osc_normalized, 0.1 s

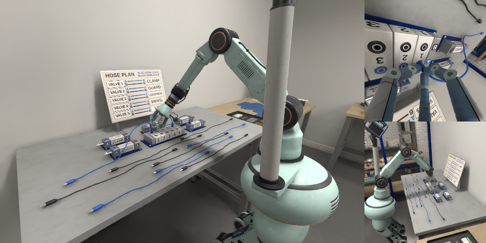R 544 222 930, 20 60 -77, 20 75 63, 5, tips 0 -18 147, 7 1 143, -6 2 143. Base. Camera -249 714 1321, 69 -63 -36, -66 -75 3

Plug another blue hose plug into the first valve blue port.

[0.000, 0.004, 0.013, 0.000, 0.000, 0.000, 0.88, 0.000, 0.000, 0.000, 0.000, 0.000, 0.000, 0.000, 0.000, 0.000, 0.000, 0.000, 0.000]
